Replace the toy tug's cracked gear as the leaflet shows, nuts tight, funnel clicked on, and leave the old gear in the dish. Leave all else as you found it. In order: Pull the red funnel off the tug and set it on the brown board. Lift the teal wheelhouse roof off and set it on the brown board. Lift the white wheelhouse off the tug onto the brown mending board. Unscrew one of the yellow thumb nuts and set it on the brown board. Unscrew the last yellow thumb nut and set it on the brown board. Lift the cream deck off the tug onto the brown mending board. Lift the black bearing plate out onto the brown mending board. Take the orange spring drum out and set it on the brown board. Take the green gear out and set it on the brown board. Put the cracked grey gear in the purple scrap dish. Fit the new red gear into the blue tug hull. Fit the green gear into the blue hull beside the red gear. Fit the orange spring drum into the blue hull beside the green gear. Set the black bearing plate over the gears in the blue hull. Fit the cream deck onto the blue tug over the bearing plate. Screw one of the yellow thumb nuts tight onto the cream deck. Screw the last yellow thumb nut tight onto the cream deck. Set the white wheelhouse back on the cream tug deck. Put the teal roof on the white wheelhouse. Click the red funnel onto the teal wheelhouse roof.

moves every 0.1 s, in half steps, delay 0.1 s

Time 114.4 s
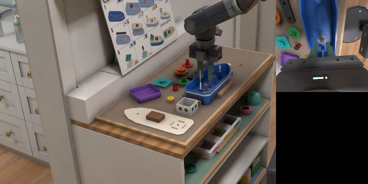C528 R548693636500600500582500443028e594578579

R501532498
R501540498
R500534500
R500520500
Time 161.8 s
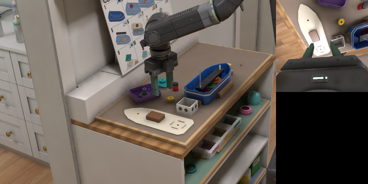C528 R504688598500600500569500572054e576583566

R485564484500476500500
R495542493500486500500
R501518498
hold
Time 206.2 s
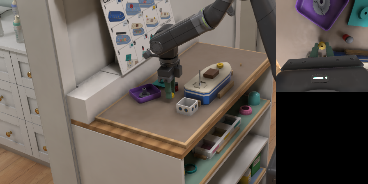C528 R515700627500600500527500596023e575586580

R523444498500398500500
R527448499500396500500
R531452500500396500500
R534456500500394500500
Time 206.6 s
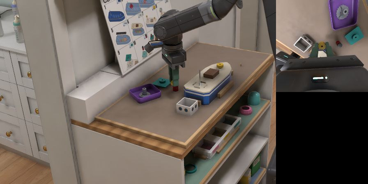C528 R520688627499600500453500588023e583582577

R535458499501394498500
R538460499501396498500
R543462500500396500500
R544462501500394500500
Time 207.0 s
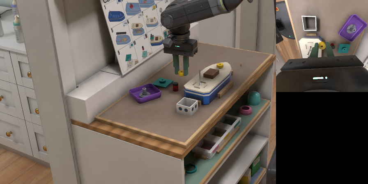C528 R528680627500600500405500530023e592578574

R547462501500396500500
R550460500500400500500
R551462499500408500500
R540474500501434498500
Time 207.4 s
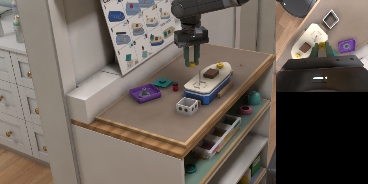C528 R538672628499600500410499457023e601575569

R525490498501460498500
R511498499498482499500
hold
R500500500500500500500
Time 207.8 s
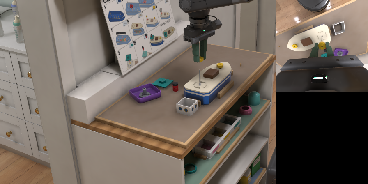C528 R542669628500600500424500435023e604575569

hold
R501502498
R500514500
R500528500
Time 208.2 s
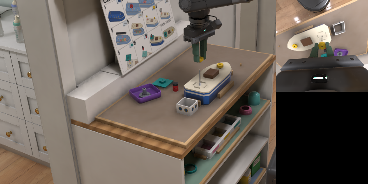C528 R542670628500600500424500435023e603575569

R500534500
R500534500
R500528500
R501528498
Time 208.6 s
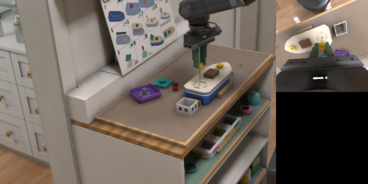C528 R542677628500600500424500435023e600576571

R501538498
R500550500
R500548500
R501536498
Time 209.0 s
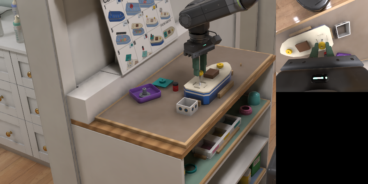C528 R542685628500600500424500435023e597577573

R501524498
R501516498
R501512498
R501510498
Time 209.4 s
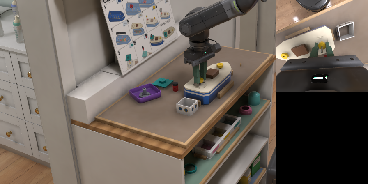C528 R542691628500600500424500435023e594578575

R501506498
hold
R500500500
hold
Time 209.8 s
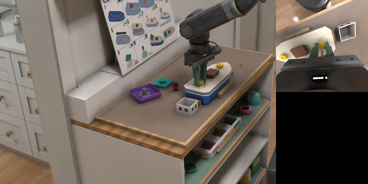C528 R542692628501600500424500435023e594578575

R500500500502506501500
R500500500502534501500
R500500500500568500500
R500500500500594500500
R500500500502608501500
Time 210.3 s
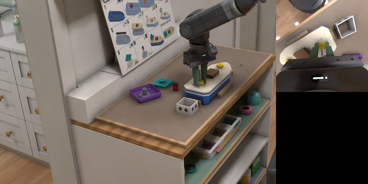C528 R542692628501600500407500465023e593578575

R500500500502614501500
R500500500500614500500
R503500500500614500500
R503500500502614501500
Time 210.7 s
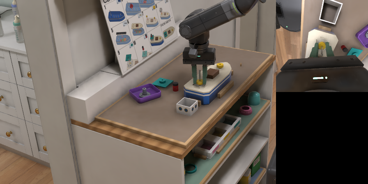C528 R542692628500600500411501545023e593578575

R503500500500614500500
R503500500500614500500
R503500500500616500500
R503500500500616500500
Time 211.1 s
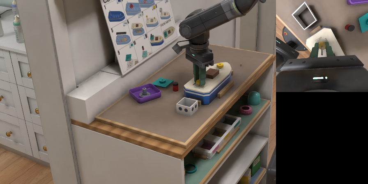C528 R542692628500600500464500593023e594578575

R504500498500614500500
R503500497500614500500
R503500497500614500500
R503500497500614500500
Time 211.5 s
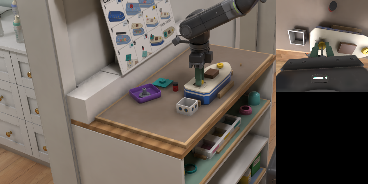C528 R542693628500600500556500583023e594578575

R503500497499614502500
R503500497499614502500
R503500497499616502500
R500500497499616502500
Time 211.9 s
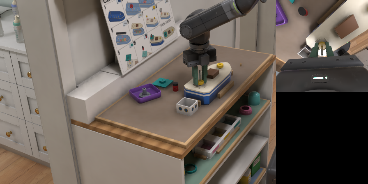C528 R542693628500600500599500514023e594578575

R500500497499614502500
R500500497499614502500
R500500497500614500500
R500500497500614500500
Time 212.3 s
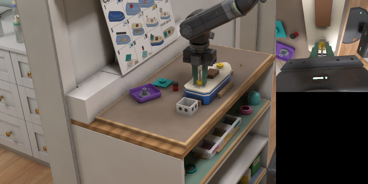C528 R542693628500600500576500435023e594578575

R500500497499614502500
R498500499500614500500
R498500499500604500500
R498500499502586501511
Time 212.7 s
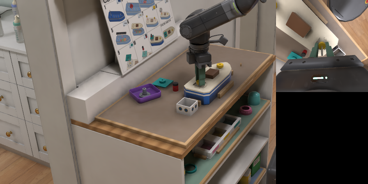C528 R542693628501600500503500400023e593578575

R498500499502552501500
hold
hold
R500500500500494500500
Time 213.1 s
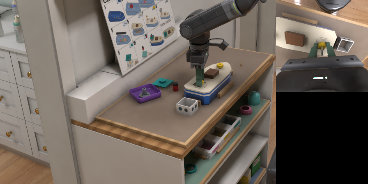C528 R542693628500600500471500404034e593578575

R501500498500466500500
R501498498500432500500
R501498498500408500500
R500498500500396500500
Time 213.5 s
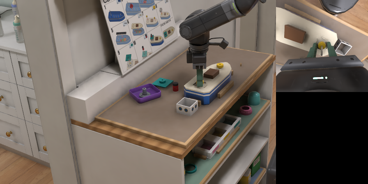C528 R542693628500600500505500400034e593578575

R500500500500390500500
R501500498500388500500
R501498498500390500500
R501498498500390500500
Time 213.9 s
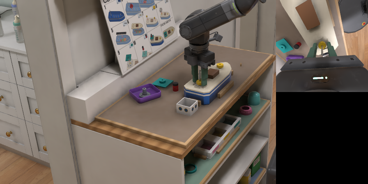C528 R542693628500600500576500434034e593578575

R501498498500390500500
R501498498500388500500
R502498501500388500500
R502500501500390500500
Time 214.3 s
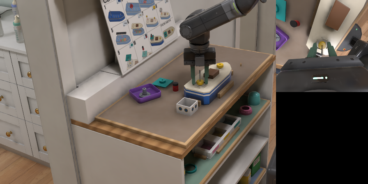C528 R542693628500600500599500511034e594578575

R501500498498390499500
R501500498498390499500
R500498500500388500500
R501498498500388500500
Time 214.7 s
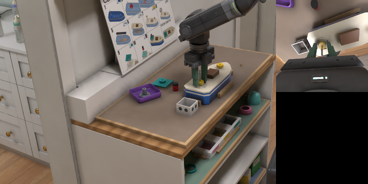C528 R542693628500600500568500573034e593578575

R501498498500390500500
R501500498500390500500
R500500500500390500500
R501498498500390500500
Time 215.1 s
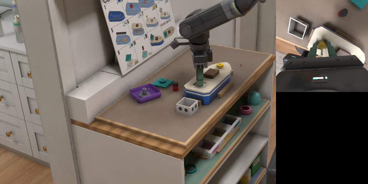C528 R542693628500600500483500599034e593578575

R501498498500388500500
R501498498502390501500
R500500500500400500500
R501500498500416500466
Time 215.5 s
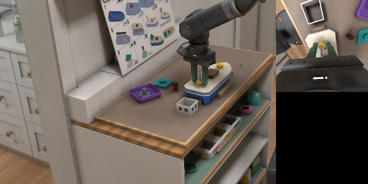C528 R542692628500600500423500563034e593578575

R501500498500450500500
R501498498
hold
hold
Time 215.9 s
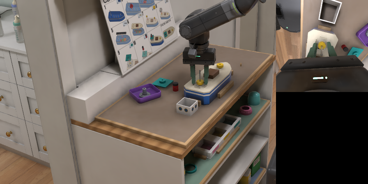C528 R542693628500600500404500528030e593578575

hold
R500498500500506500500
R500498500500534500500
R500498500500566500500
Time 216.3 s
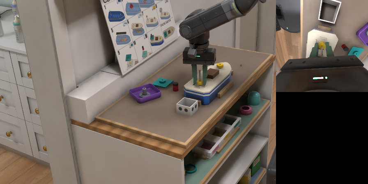C528 R542693628500600500407500538023e593578575

R500498500500592500500
R500498500500604500500
R500498500500610500500
R500498500500612500500
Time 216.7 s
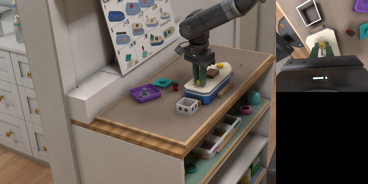C528 R542693628500600500456500590023e593578575

R500498500502612501500
R500498500502610501500
R500498500500610500500
R500498500500612500500
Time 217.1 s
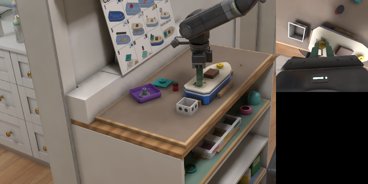C528 R542693628500600499536500593023e593578575

R500498500500612500500
R500498500500610500500
R501498498500610500500
R501498498501610498500
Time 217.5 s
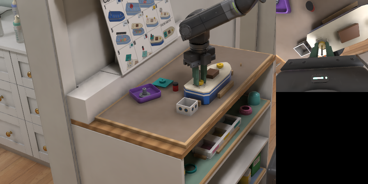C528 R542693628500600499593500537023e594578575

R501498498501612498500
R500498500500612500500
R500498500500610500500
R500498500500610500500
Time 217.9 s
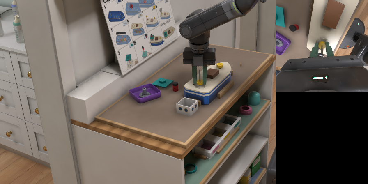C528 R542693628500600500591500458023e593578575

R501498498500612500500
R501498498500612500500
R500498500500610500500
R500498500500608500500
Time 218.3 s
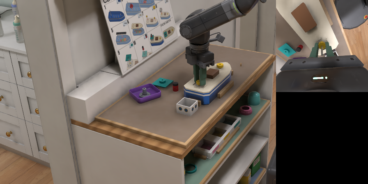C528 R542693628500600500531500405023e594578575

R500498500500600500500
R500498500500584500500
R500498500500550500500
R500498500500518500500
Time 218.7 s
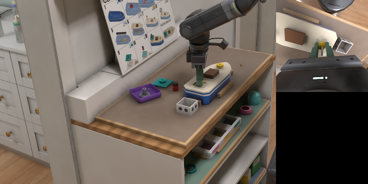C528 R542693628500600500473500404023e593578575

hold
hold
R500498500500500500511
hold
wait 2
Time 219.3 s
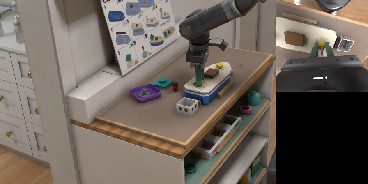C528 R542693628500600500471500404023e593578575

hold
R501500498
R501500498500480500500
R501500498500448500500
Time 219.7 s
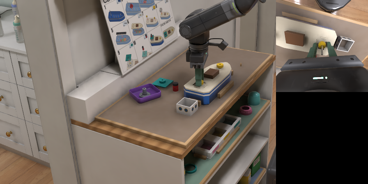C528 R542693628500600500476500403034e593578575

R501500498500420500500
R501500498500400500500
R501498498500392500500
R501498498500390500500
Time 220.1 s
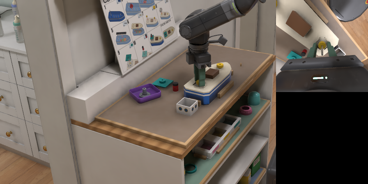C528 R542693628500600500543500410034e593578575

R501498498500390500500
R501500498500388500500
R501500498500388500500
R501500498500390500500
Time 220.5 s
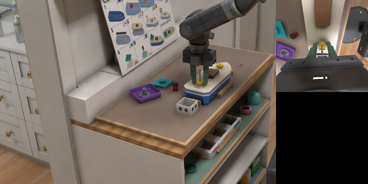C528 R542693628500600500595500470034e593578575

R501498498500390500500
R501498498500390500500
R500498500500390500500
R500500500500388500500
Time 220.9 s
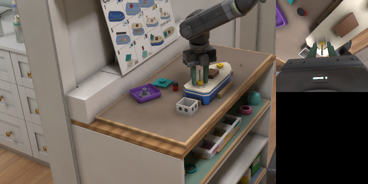C528 R542693628500600500587500549034e593578575

R503500500500388500500
R503500500500390500500
R501498498500390500500
R501498498500388500500
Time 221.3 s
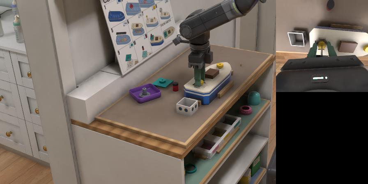C528 R542693628500600500524500597034e593578575

R501498498500388500500
R500500500500390500500
R500500500500390500500
R501498498500390500500
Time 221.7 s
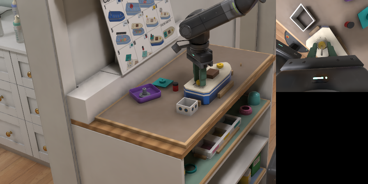C528 R542693628500600499445500584034e593578575

R501498498500396500500
R501498498502406501500
R501500498502432501466
R501500498500468500500
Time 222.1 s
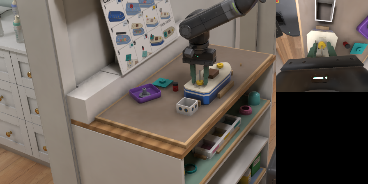C528 R542693628500600500405500532034e594578575

hold
R500498500500500500500
hold
hold
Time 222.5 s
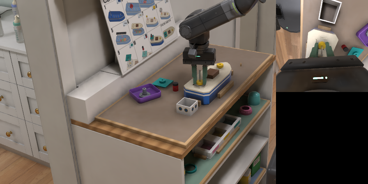C528 R542693628500600500404500528023e593578575

R500498500500518500500
R500498500500550500500
R501498498500580500500
R501498498500600500500
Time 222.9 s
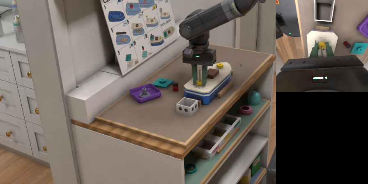C528 R542693628500600500419500558023e593578575

R501498498500610500500
R501498498500610500500
R501498498500610500500
R501498498500612500500
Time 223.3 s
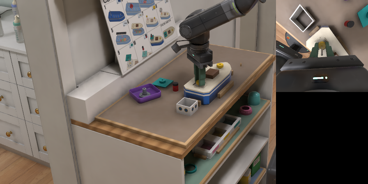C528 R542693628500600500486500599023e593578575

R501498498500612500500
R501498498500610500500
R501498498500610500500
R501498498500612500500
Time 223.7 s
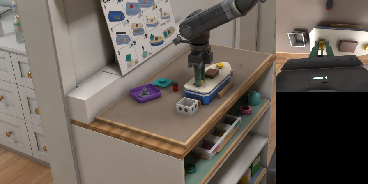C528 R542693628500600500563500578023e593578575

R501498498500612500500
R501498498500610500500
R501498498500610500500
R501498498500610500500
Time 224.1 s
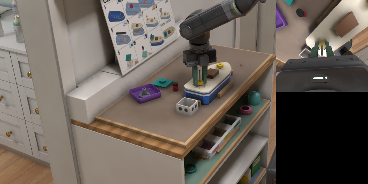C528 R542693628500600500600500507023e593578575

R501498498500612500500
R501498498500612500500
R501498498500610500500
R500498500500610500500
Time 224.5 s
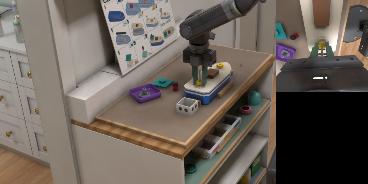C528 R542693628500600500573500432023e593578575

R500498500500612500500
R500498500500612500500
R501498498500604500500
R501498498500594500500
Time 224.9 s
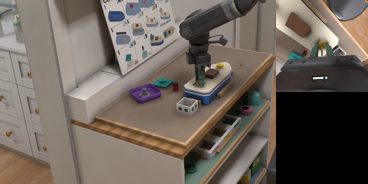C528 R542693628500600500502500400023e593578575

R500498500500568500511
R500498500500532500500
hold
hold
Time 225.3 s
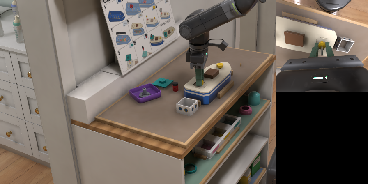C528 R542693628500600500471500404034e593578575

hold
hold
R501500498500482500500
R501500498500450500500
R501500498500420500500
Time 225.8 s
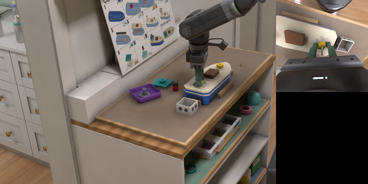C528 R542693628500600500476500403034e593578575

R501498498500400500500
R501498498500392500500
R501498498500390500500
R501500498500390500500
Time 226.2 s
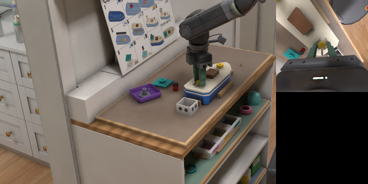C528 R542693628500600500552500414034e593578575

R501500498499388502500
R501498498499388502500
R500498500500390500500
R500498500500390500500
